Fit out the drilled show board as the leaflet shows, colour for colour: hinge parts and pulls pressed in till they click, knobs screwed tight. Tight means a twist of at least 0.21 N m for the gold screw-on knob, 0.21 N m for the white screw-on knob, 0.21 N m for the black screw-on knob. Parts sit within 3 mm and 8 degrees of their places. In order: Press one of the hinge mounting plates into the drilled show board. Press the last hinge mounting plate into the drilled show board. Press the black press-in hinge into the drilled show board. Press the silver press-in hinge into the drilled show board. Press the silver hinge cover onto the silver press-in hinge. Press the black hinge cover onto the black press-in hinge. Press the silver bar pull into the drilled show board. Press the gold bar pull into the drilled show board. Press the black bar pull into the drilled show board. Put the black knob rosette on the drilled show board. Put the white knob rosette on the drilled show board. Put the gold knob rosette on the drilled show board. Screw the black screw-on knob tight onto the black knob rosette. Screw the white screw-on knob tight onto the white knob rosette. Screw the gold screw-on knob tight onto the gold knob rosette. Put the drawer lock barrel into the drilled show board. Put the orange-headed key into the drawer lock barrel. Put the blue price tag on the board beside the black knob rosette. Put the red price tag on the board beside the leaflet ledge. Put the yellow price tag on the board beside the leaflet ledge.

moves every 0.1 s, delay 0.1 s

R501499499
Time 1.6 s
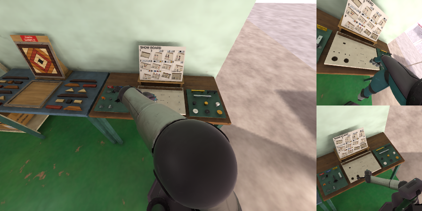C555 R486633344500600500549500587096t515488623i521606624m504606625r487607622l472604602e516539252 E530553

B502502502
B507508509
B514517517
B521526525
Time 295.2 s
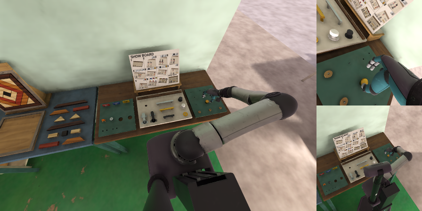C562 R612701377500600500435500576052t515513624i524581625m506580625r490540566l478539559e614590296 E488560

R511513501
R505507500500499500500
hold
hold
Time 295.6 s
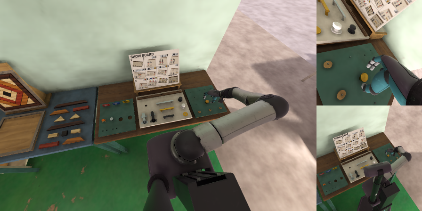C562 R615705377500600500433500574052t515513624i524581625m506580625r490540566l478539559e615595297 E488560

hold
R499506500t500505500i500495500m500495500
R499512500
R499516499i500495500m500495500
R500515499t500504500i500495500m500495500
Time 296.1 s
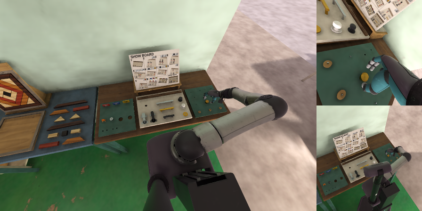C562 R615707378500600500433500574044t515517624i524576625m506576625r490540566l478539559e615597298 E488560

R500511499t500504500i500495500m500495500
Rm500495500
R499503499t500504500i500496500m500495500
Rt500504500i500496500m500495500
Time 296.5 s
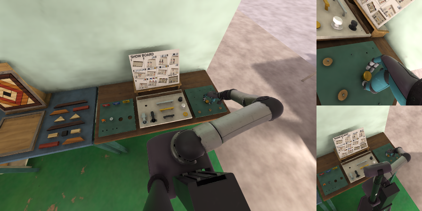C562 R616711378500600500433500574035t515521624i524571625m506571625r490540566l478539559e615600298 E488560

Ri500496500m500495500
Rt500504500i500496500m500495500
Rt500499500i500496500m500499500
Ri500496500
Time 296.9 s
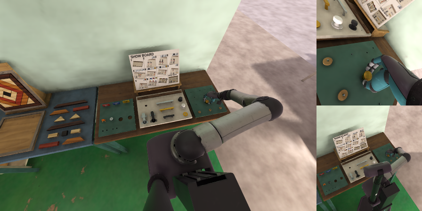C562 R615711378500600500433500574027t515524624i524566625m506566626r490540566l478539559e615600298 E488560

Ri500495500
Rt501508499i499499500m500496499
Rt501514498i499498499m500493498r500500497l500500498
Rt501511498i499499499m500495498l501500497
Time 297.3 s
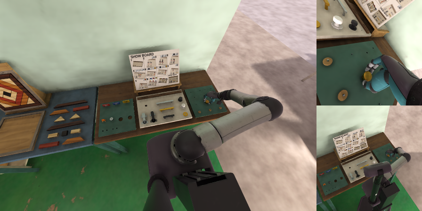C562 R615711378500600500433500574026t515524624i524565626m506565626r490540565l478539559e615600298 E488560

R499498499t501510498i499497499m500495498
R499494499t500511498i499495499m499494498r500500497l501501498
R499484499t500512497m499493497l500500498
R498473498i499494498r500500497l500500498
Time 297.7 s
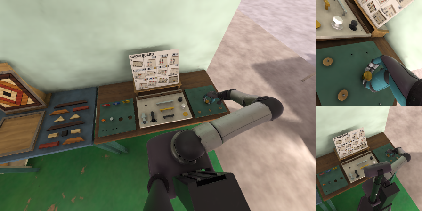C562 R615710378500600500433500574025t515525624i524565625m506565626r490540561l479540555e615599298 E488560

R494464496r500500497l500500498
R489461493500499500500t500513497l500501498
R485466490500492500500r500501497l500501498
R482474488500484500500l500501498
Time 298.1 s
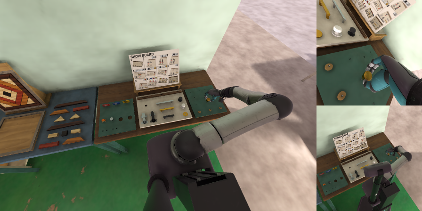C562 R613699376500600500431500573025t515525624i523565625m506565625r491540558l479541553e614589295 E488560

R481483488500472500500
R481489488500461500500t500514497m500493498r499501499l500501499
R478494487500454500500t501516496i499494498m500492497
R475496485499450500500t501517495i499493498r499501499
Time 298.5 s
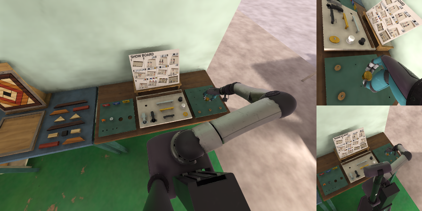C562 R607694372501600501410500543025t515525624i523565625m506565625r490542557l478542551e613588297 E488560

R470498482499448500500m500491497r500502499
R468498480499448500500
R467499479499448500500t500516496
R466499479499448500500
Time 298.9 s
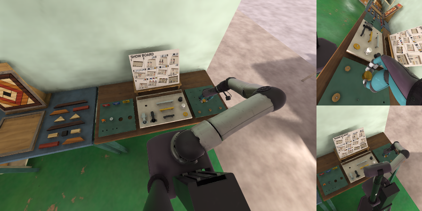C562 R597694367501600500401501488024t515526624i523565625m506565625r490543556l478542551e609589305 E488560

R466499479499448500500
R465499479499448500500
R465499478500448500500
R465499478500448501500
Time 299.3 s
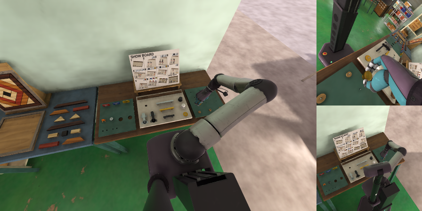C562 R587694360501600500424501435025t515526624i523565625m506565626r490543556l478542551e604587313 E488560

R466499479499448500500
R467499480499448500500
R470500481499449500500e478489520
R472503482500453500500
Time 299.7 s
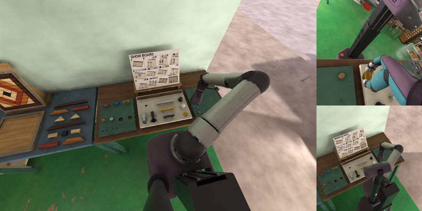C562 R577694354500600500471500404025t515526624i523565625m506565626r490543556l478542551e597582319 E488560

R469509481500467500500
R466516479
R469518481
R476516484
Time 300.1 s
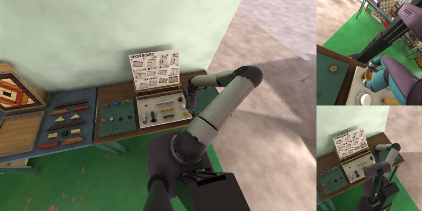C562 R567699348500600500499500400025t515526624i523565625m506565626r490543556l478542551e592582324 E488560

R485510490
hold
R497502497
hold
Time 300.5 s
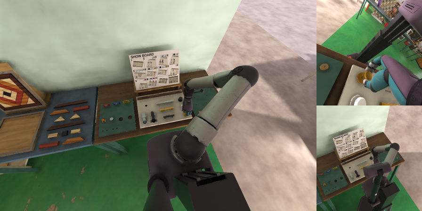C562 R563701346500600500500500400025t515526624i523565625m506565626r490543556l478542551e591584325 E488560

hold
hold
R500501499499499500500
R500502499498499500500
R500503500
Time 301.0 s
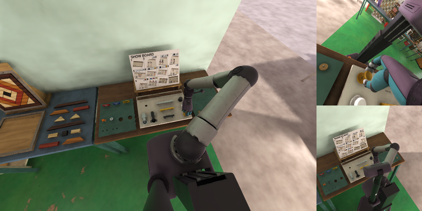C562 R563702345500600499500499400025t515526624i523565625m506565626r490543556l478542551e591584326 E488560

R499503499
R500503499
R500503499
R500504499
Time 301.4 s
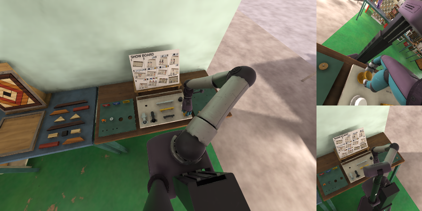C562 R563703346500600498501498400025t515526624i523565625m506565626r490543556l478542551e591585327 E488560

R500504499
R500504499
R500504499
R499503499
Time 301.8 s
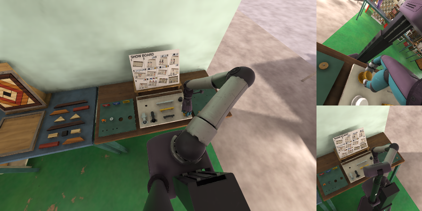C562 R563705346500600498501498400025t514526624i523565625m506565626r490543556l478542551e591587327 E488560

hold
hold
R500500499500513500500
R499500499500528500500t500514497i500494499
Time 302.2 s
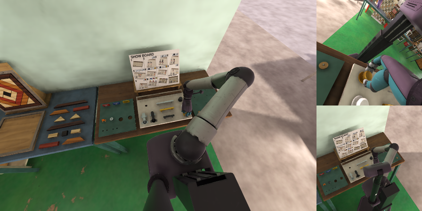C562 R563705346500600498498498400025t514526624i523565625m506565626r490543556l478542551e591587327 E488560

R499500499500546500500t500512497m500492497e526506476
R499500499500558500500i500495499
R499500499501566500500
R499500499500570500500t501511498i499496499
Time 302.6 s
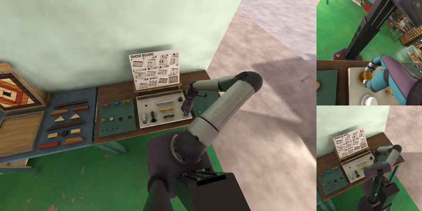C562 R563705345500600499445499417025t514525624i524564625m506565625r490543556l478542551e600588318 E488560

R499500499500571500500
R499500499500572501500
R499500499501572501500m500493498
R500500500501572501500
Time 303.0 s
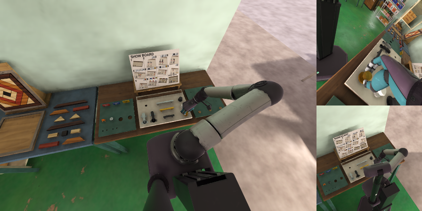C562 R562705346499600500402499481025t514525624i524564625m506565625r490543556l478542551e609585303 E488560

R500500500501571500500i499497499m500494498
R500500500500571500500
R500500500500571500500
R500500500500572500500
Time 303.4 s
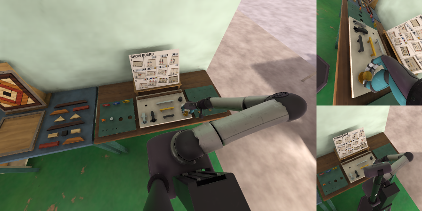C562 R562705346499600501417499556025t514524624i524564625m507565625r490543556l478542551e614583288 E488560

R500500500501572500500
R500500499501572500500e517538473
R500500499501571500500e517554483
R500500499500571499500e515566499
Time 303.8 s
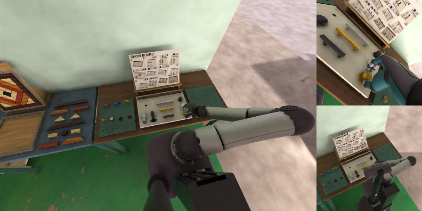C562 R562705347499600502483498598025t514524624i524564625m507565625r490543556l478542551e619592279 E488560

R500500499500571499500
R500500499500571499500e499582532
R500500499500571499500t503512497
R500500499500571499500e481583545
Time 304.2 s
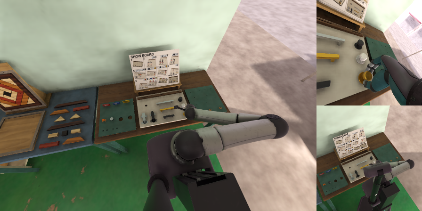C562 R563705347500600502558499582025t514524624i524564625m507565625r490543556l478542551e621616286 E488560

R499500499499571499500e474565553
R499500499499571499500e471535560
R499500499498571499500e470506563
R499500499499571498500e472486559
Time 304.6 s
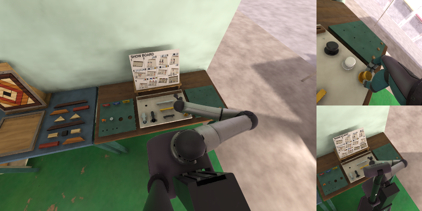C562 R563705346500600501599500517025t516524624i524564625m507565625r490543556l478542551e613630302 E488560

R499499500499571498500e476473550
R499499500499571499500e479463541
R499499500499572499500e482455533
R499499500500573500500e490458519
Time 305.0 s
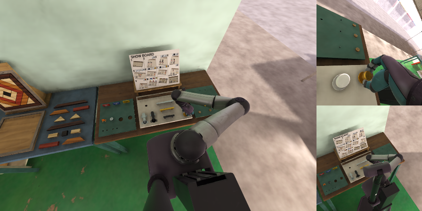C562 R564705345501600499582499443025t516524624i524564625m507564625r490543556l478542551e606620316 E488560

R499499500500573500500
R499499500501573500500
R499499500500572500500
R499499500500571501500e521515466
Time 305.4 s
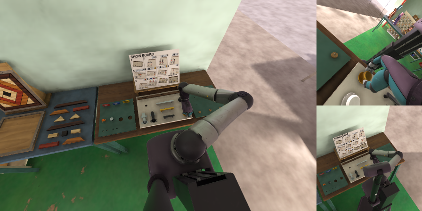C562 R563705345501600499516499401025t515524624i524564625m506564625r490543556l478542551e608616314 E488560

R500499501500563501500
R500499500500553501500
R500500500500535500500
hold
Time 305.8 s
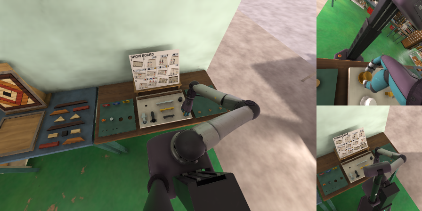C562 R563705345499600498457498410025t514524624i523564625m506564625r490543556l478542551e613619304 E488560

R500500501501508500500
hold
hold
hold
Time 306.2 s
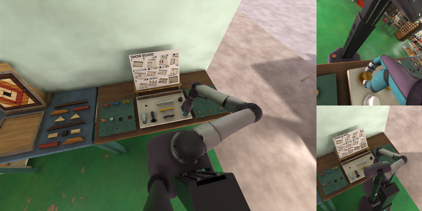C562 R563705345499600498451498413025t514524624i523564625m506565625r490543556l478542551e614620303 E488560

R500500500501487500500t501506499i500499500m500497499e495501510
R500500500501472500500t500499500i500499500m500499500
R500500501501454500500t500498500i500502500m500502500
R500500501501442500500t500496500i500504500m500504500e479487537
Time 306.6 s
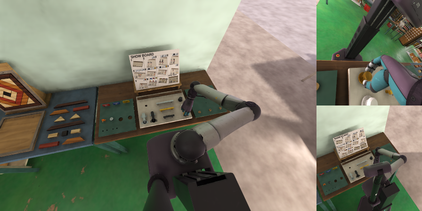C562 R563705345499600498473498404028t515522624i524565625m506565626r490543556l478542551e612619307 E488560

R500500501501434500500
R500499501500431500500e478483533
R500499501500429499500t500502500i500503500m500504500r500499502l500499501
R499499501500429499500m500503500r500498506l501498505e483478522
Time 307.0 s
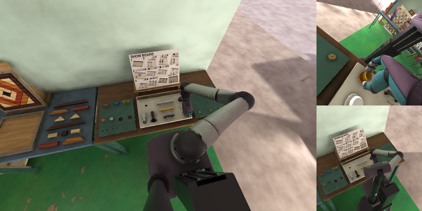C562 R563705345500600499545499411034t514520624i524569625m506569626r490543556l478542551e605613318 E488560

R499499501500429499500r500498504l500499503
R498499500500429500500i500501500r500497504l501498505e488474511
R498498500500429500500r500498504l500499504
R498499499500429500500e496467499
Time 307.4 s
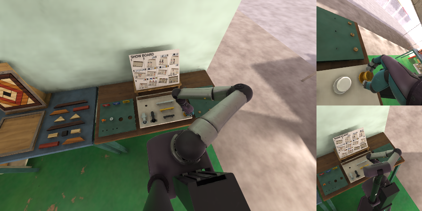C562 R563705346501600500595499469034t515522624i524571625m506572626r490540562l479539557e601604322 E488560

R498499499500429500500e499466493
R498499499500429500500r500500502l501500501
R498499498500429500500t501500500r500501501e506462479
R498498498500428500500r500501501
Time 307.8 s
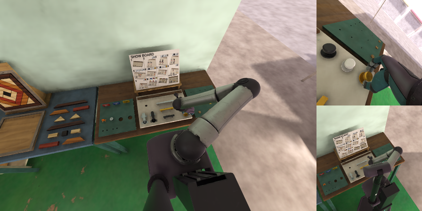C562 R563705347501600500589499546035t515522624i524571625m506572626r490539565l479539559e601593319 E488560

R498498497501429500500t500501500r500501501e512462464
R498498497501429500500
R498499496500429500500e516469452
R499499496500428500500t499502500
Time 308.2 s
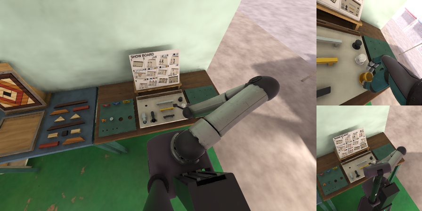C562 R562705347500600501530499595035t516521624i524571625m506572626r490540566l479539559e605581308 E488560

R500500495500428500500
R502500495500428500500
R504501494500429499500t498503500
R508501495500429499500e538552433
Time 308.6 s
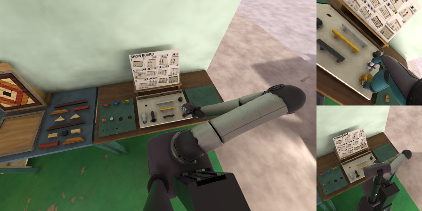C562 R560705346498600501452499588035t517521625i524571625m506572626r490540566l479539559e613580291 E488560

R510501497500430498500e532563449
R509499499500430499500t497503499e521562476
R506498501500429500500e510553506
R504498501500429501500
